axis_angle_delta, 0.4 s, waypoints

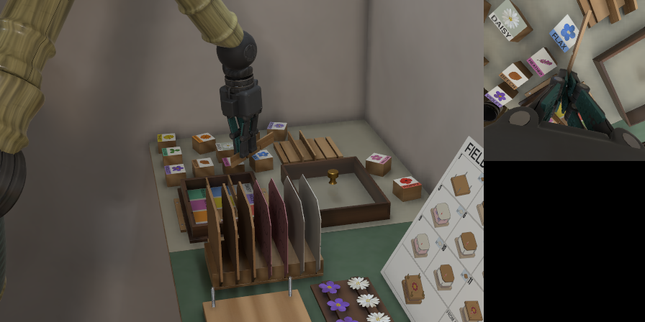R 769 -112 90, 4 -2 -100, 8 -100 3, 3. Base. Camera -394 -1237 832, 64 63 -43, 69 -73 -4

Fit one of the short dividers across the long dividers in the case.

position: -9.2 -0.1 0.0; rotation: 0.02 -0.06 -1.00 31.3; gripper: 0.0
base: 0.0 0.0 0.0
